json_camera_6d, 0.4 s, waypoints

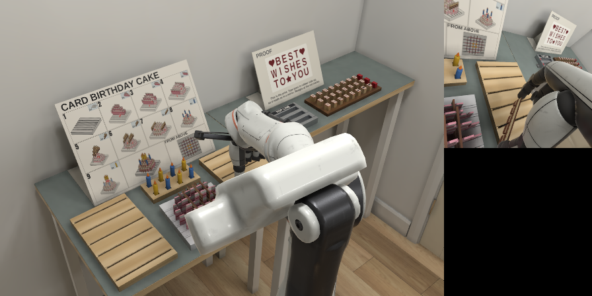R 56 65 1316, 0 78 62, 16 -61 77, 64, tips 21 8 177, 22 124 178, 9 64 89, -14 61 80, -31 59 72. Base. Camera 973, 0 -78 -62
{"arm": {"position": [0.056, 0.065, 1.316], "rotation": [-0.987, -0.101, 0.122, 0.158, -0.615, 0.773], "gripper": 0.064, "thumb": [0.021, 0.008, 0.177], "index": [0.022, 0.124, 0.178], "middle": [0.009, 0.064, 0.089], "ring": [-0.014, 0.061, 0.080], "little": [-0.031, 0.059, 0.072]}, "base": [0.000, 0.000, 0.000]}

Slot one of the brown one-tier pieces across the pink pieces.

{"arm": {"position": [0.022, 0.073, 1.293], "rotation": [-0.963, 0.154, -0.219, -0.267, -0.600, 0.754], "gripper": 0.049, "thumb": [0.021, 0.017, 0.177], "index": [0.022, 0.115, 0.178], "middle": [0.009, 0.063, 0.090], "ring": [-0.014, 0.062, 0.079], "little": [-0.030, 0.059, 0.072]}, "base": [0.000, 0.000, 0.000]}
